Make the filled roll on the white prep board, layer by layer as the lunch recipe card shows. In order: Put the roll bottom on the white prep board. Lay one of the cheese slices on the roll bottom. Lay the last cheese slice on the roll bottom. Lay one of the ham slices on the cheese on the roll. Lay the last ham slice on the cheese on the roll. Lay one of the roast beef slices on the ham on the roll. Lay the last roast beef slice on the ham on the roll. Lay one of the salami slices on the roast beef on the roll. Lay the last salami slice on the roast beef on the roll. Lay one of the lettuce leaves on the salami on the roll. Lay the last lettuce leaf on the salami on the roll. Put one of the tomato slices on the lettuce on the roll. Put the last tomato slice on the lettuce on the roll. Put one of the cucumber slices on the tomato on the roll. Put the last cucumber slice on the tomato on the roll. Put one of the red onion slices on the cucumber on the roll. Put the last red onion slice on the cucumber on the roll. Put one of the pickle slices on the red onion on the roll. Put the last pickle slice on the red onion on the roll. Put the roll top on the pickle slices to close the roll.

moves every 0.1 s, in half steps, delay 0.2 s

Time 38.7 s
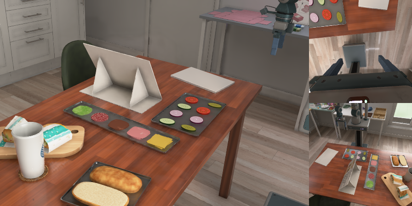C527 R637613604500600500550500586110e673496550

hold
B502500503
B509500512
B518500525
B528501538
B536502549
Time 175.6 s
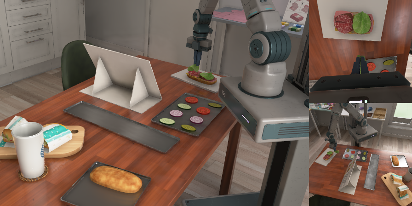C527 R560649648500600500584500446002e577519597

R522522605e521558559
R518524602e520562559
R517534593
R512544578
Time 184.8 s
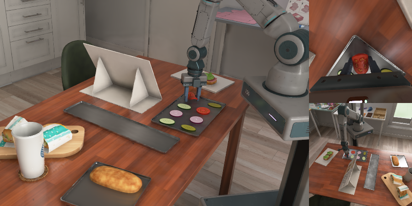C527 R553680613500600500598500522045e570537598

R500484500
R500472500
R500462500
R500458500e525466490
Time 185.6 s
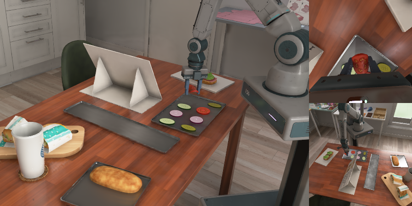C527 R553671613500600500598500521045e575529595

hold
R505490512
R513478528
R524474556
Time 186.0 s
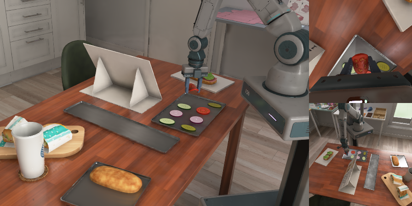C527 R553669613500600500598500521045e576528595

R535476580
R541478594
R545480597
R546484599
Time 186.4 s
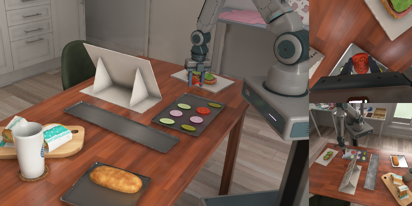C527 R557665621501600500598499522045e583526599

R546490601
R544498601500498500500
R544504601
R543514594
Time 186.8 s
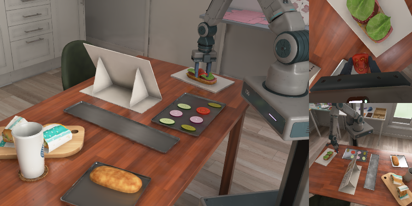C527 R567661645501600500598499521045e595528609

R538522583
R523532552501500502500
R508534523e512532526
R501526504
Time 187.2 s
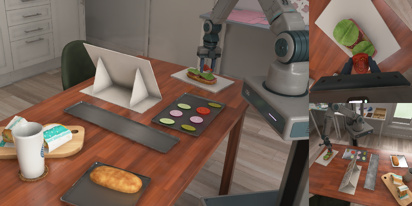C527 R576664664501600499597499522045e602535619

R500512500500500500525
R501504498
hold
hold
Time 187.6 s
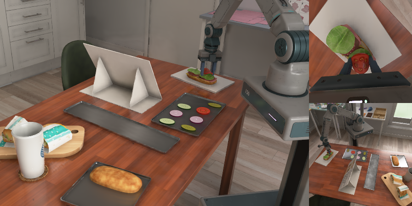C527 R578669668500600500597500522063e604540622

hold
hold
R499480498
R497464489
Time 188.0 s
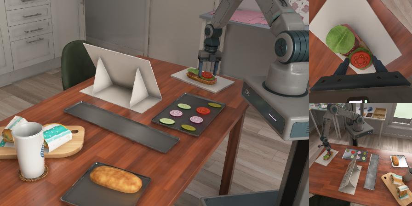C527 R578669667500600500597500522070e604540622

R492460459500496500500
R487468424500492500500
R483478402500488500500
R483488394501486498500
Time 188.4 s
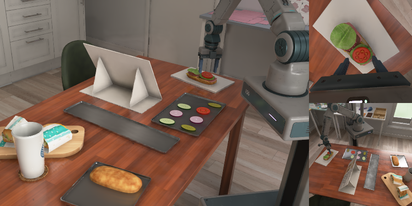C527 R577665666500600500597500523070e604535619

R482496390501486498500
R480500389500484500500
R482508390500484500500
R483516392500486500500
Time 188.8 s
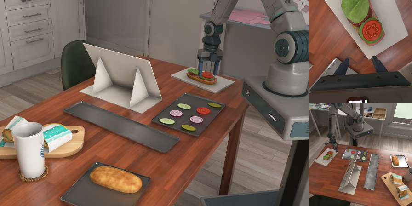C527 R573661642500600500595500533070e599525608

R483522394498486499500
R483524394498484499500
R483526394500484500500
R481528393500484500500
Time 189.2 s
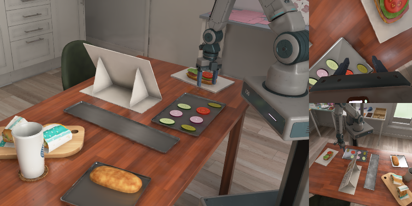C527 R569664619500600500590500543070e589522599

R483530400500488500500
R487528410500492500500
R490528437
R494526467
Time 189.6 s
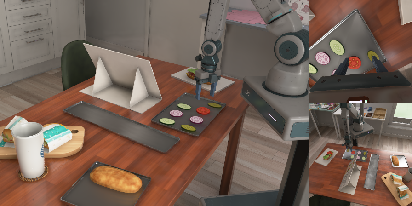C527 R565669599500600500585500552070e575524589

R499520489498500499500
R499510496
hold
hold
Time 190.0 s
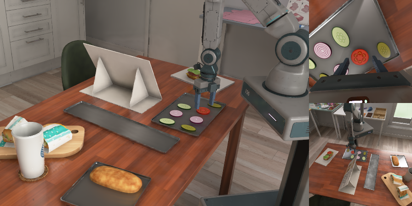C527 R563675588500600500584500554070e567529584

hold
R500508500
R499516498
R499520496
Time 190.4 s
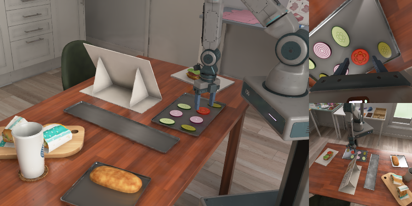C527 R563675587500600500584500554070e566529584

R499518496
R499514498
R498510499
R500506500
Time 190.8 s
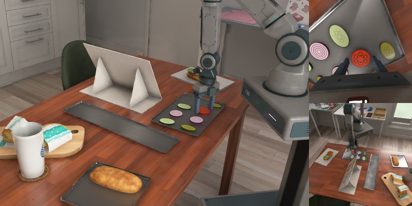C527 R563679587500600500584500554070e564533585

hold
hold
R500502500501500498475
hold
hold
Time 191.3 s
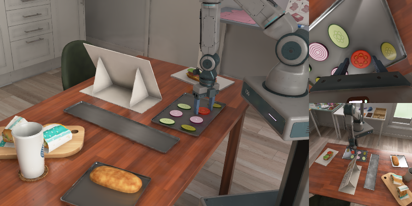C527 R563680587500600500584500554070e562534585

R502500501500500500497
hold
hold
hold
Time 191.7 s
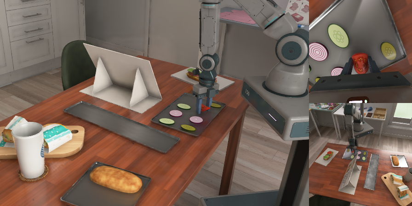C527 R563681587500600500584500554043e562534585

R500494500
R500484500
R500470500500500500503
R500462500
R498458499500500500497
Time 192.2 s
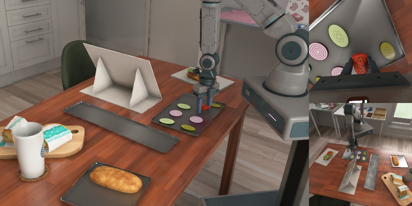C527 R563679587501600500584499554043e563533584

R500460500
R500476500
R500492500
hold
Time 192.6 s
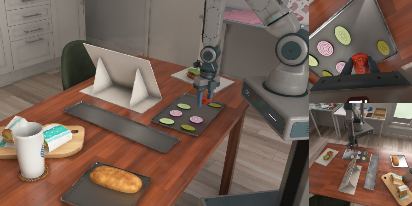C527 R563671587501600500584499554044e569525581

hold
hold
hold
R498490514
R500480531
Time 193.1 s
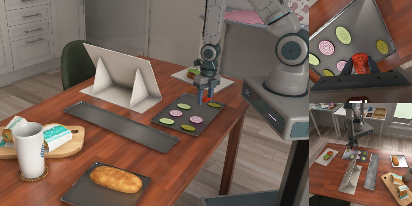C527 R563670587501600500584499554044e570524581

R501476558
R501478583
R500480599499500502500
R501480606e564500565
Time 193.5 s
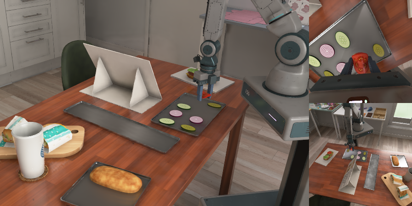C527 R563666593501600500584499554044e575521584

R500480608
R500482608
R500486608
R500488608
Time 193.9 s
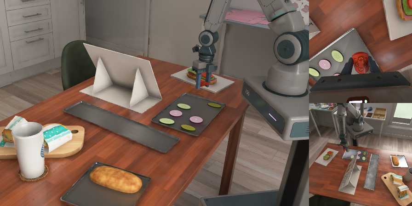C527 R563662615500600500584500554044e588521597

R502492610
R500496608
R500500608
R500504608
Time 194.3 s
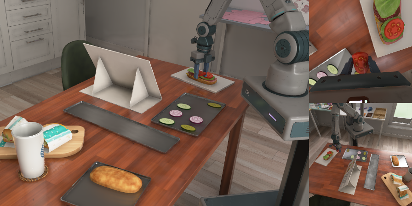C527 R564659635500600500584500554044e596525607

R502506608
R500510608
R500520599
R500530585e511566544
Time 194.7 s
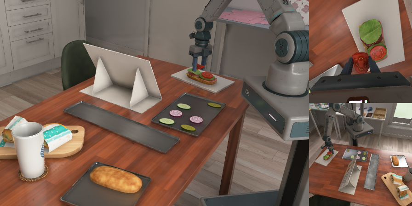C527 R564660658500600500584500554044e599535617

R503536552e508554533
R503536521e499536518
R499526502e496518507
R498514499501500502526e497508503
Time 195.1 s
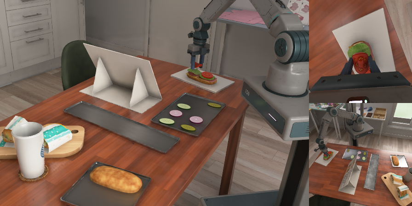C527 R565665679501600500584500554044e601548626

hold
R500500500500500500500
hold
hold
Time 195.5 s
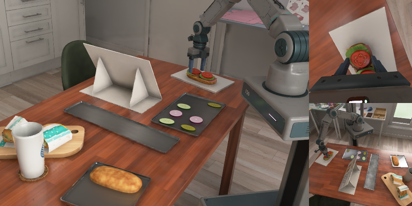C527 R565669679500600500584500554067e601550627

hold
hold
R499482498
R498466491500498500500
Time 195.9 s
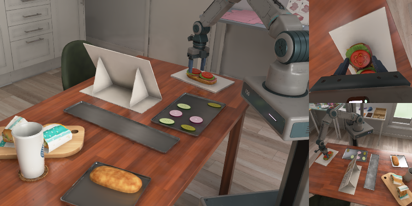C527 R565669679500600500584500554070e600550627

R491460463500496500500
R483468431500492500496
R476478411500488500500
R475488400500484500496
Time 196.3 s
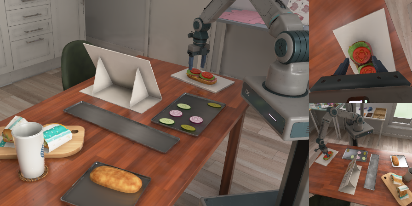C527 R564664676500600500583500555070e601545624

R475494398500482500500
R473498398498480499496
R473504398498480499500
R475510398500482500496e471478468
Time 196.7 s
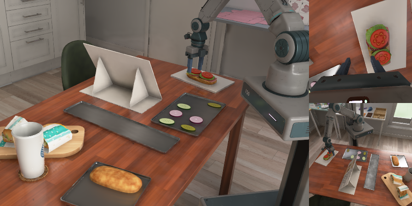C527 R559661656500600501577500564062e597534615

R475514400500482500500
R475518400498482499500
R475522400500480500500
R475524400500480500500
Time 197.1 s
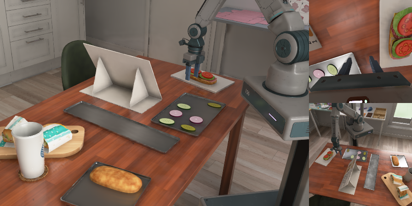C527 R554662637500600501569500573054e590529608

R477524401500482500500
R476526403498482499500
R477526407500486500500
R478524418500492500500
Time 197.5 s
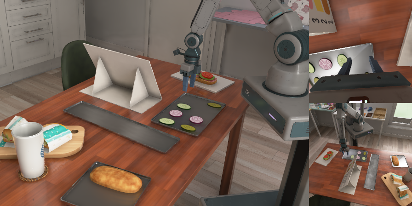C527 R547667613500600500556500583054e579528599

R486524444500496500500
R495524472
R499518489
R499508496
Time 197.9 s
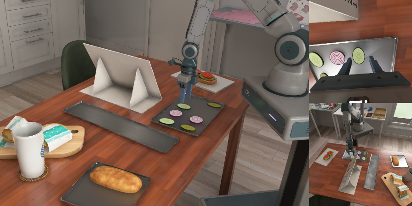C527 R543673597500600500550500587054e568531589

R498502499
hold
hold
hold
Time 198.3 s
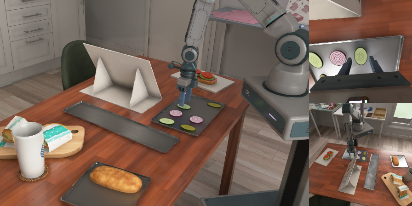C527 R543675595500600500550500587054e566532588

R498516501
R497528503501500498500
R498526501
R500514500
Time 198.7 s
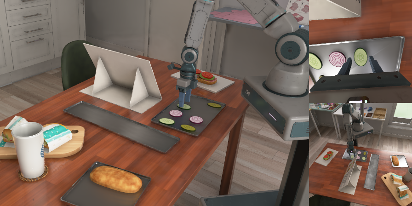C527 R542678596500600500550500587054e565533588

R501506502
hold
R500502500
R500500500500500500484
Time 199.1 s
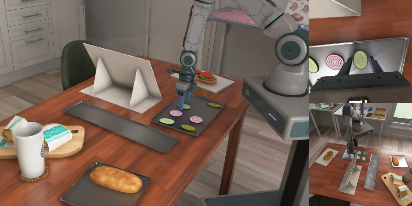C527 R542680596500600500550500587054e562537589

hold
hold
hold
hold
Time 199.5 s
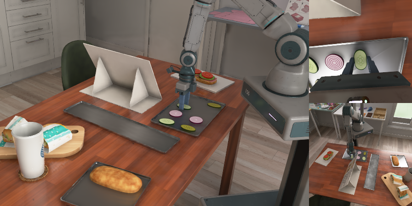C527 R542680596500600500550500587038e562537589

hold
R500494500
R500484500
R500470500
R500462500
R500458500
R501460498
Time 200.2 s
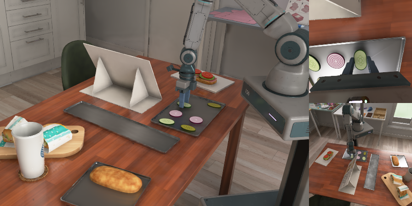C527 R542678596500600500550500587038e564534588

R500474500
hold
hold
hold
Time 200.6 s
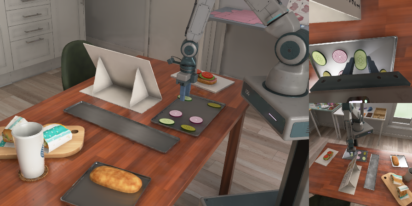C527 R542669596500600500550499587038e569528587

R506490510
R512480526
R523476552
R534478573500504500500
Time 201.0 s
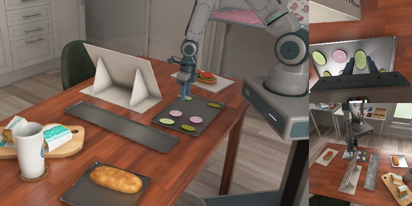C527 R542669597500600500550499587038e570527588

R543480588499508502500e566494557
R546482593499510502500e570496556
R547482595500510500500e565500550
R545484595500510500500
